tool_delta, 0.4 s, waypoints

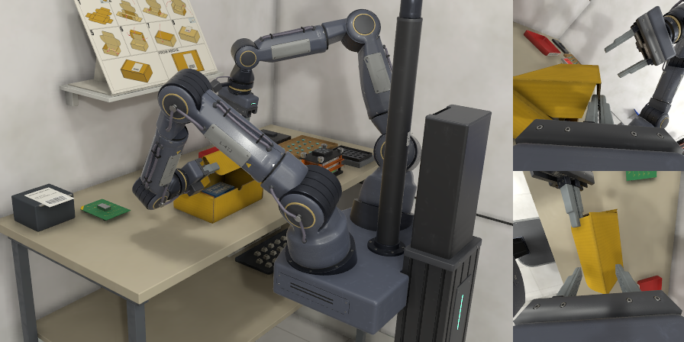R -56 516 1682, -15 98 11, -72 -19 67, 62. L -102 592 1595, 63 0 78, 57 -69 -45, 2. Base. Camera 1604, 1 35 94, 100 -2 0

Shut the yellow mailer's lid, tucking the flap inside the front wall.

R528492542501499491500 L500499499500500505498 B500500500
